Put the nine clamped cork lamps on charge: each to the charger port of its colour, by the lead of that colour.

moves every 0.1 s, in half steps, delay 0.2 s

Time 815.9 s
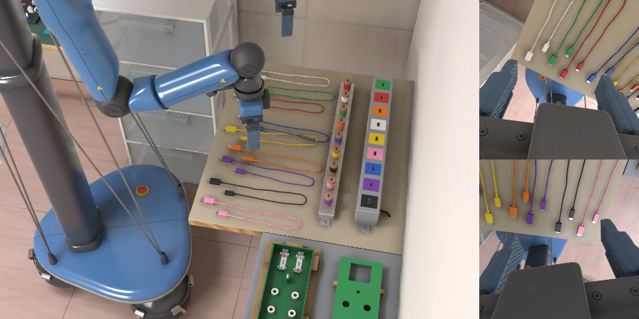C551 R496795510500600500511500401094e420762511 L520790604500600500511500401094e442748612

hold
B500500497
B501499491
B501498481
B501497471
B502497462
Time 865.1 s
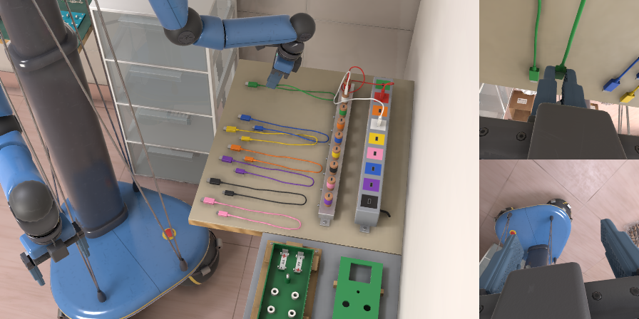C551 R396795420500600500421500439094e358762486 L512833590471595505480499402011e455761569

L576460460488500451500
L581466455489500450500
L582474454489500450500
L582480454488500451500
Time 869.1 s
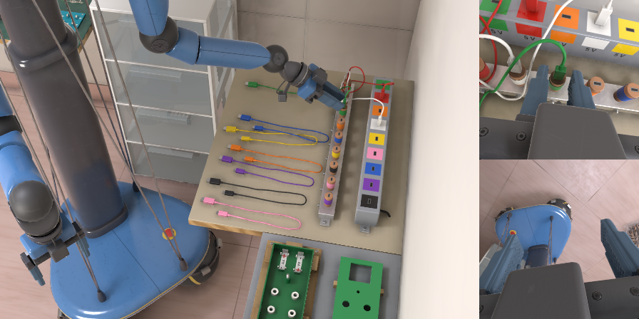C551 R396795420500600500421500439094e358762486 L560829564580557482478500402026e440763565

L474478506501502502500
L466472507504502518500
L462468514507500534500
L457466522511498546500
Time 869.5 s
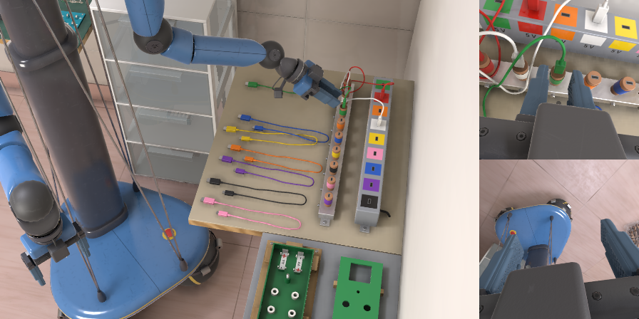C551 R397795420500600500421500439094e358762486 L556826565578559482477500403026e436763565

L448468531511498552500
L443474543512498554500
L435482551512500554500
L425492558512500554500
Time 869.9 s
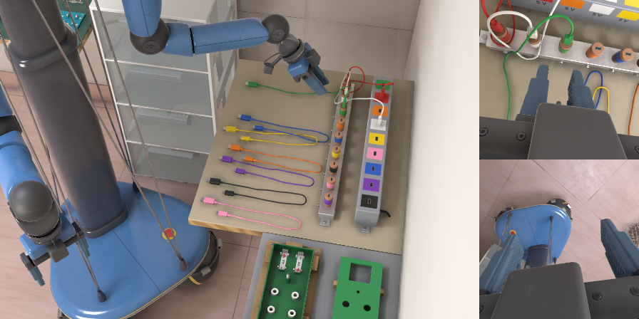C551 R396795420500600500421500439094e358762486 L545819570554583488478500402026e435763564

L419502563513500556500
L417514568513498556500
L415526569513498556500
L419538567512500554500
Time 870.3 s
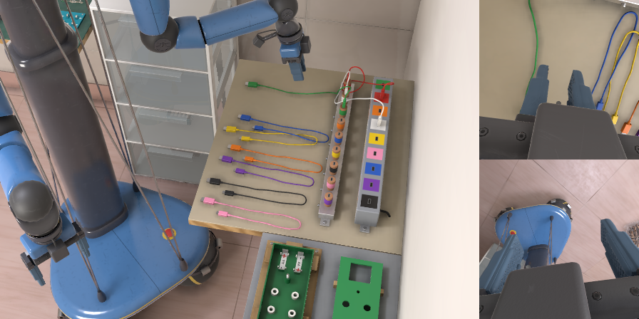C551 R396795420500600500421500439094e358762486 L529818583517599496479500402026e441763566

L427546561512500554500
L444548546511500550500
L463544533509500542500
L480536518507500530500
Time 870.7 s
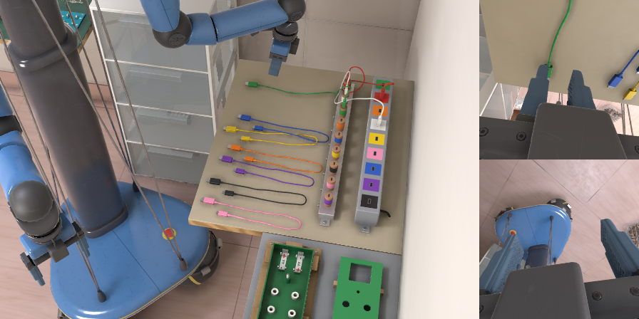C551 R396795420500600500421500439094e358762486 L512827597477597505480500402026e448762569

L492526506505500520500
L496512502503500512500
hold
L500500500
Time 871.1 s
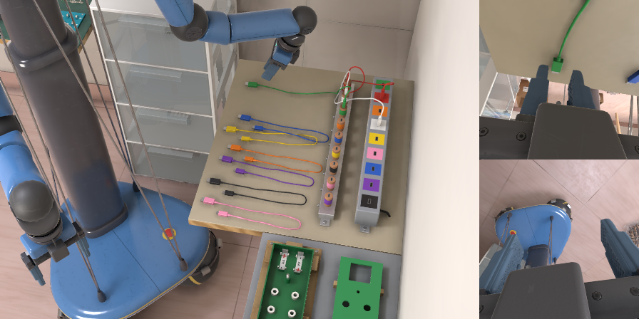C551 R397795420500600500421500439094e358762486 L508834600458590509480500402026e459760572

hold
L498502501500500500497
L482514504501500506500
L466530507502500514500
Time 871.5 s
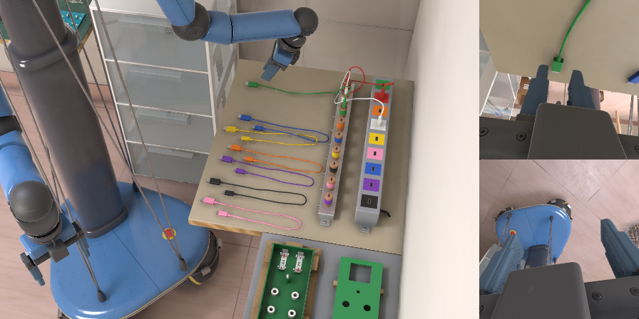C551 R396795420500600500421500439094e358762486 L508834600457590509480500402026e460759572

L460538510504500518500
L464538508505500520500
L474530506502500514500
L486522502
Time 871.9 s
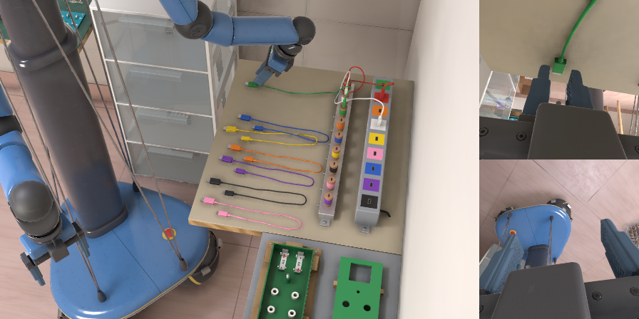C551 R396795420500600500421500439094e358762486 L501841602448584511480500402023e462759573

L492512502
hold
hold
L500498500500502500477
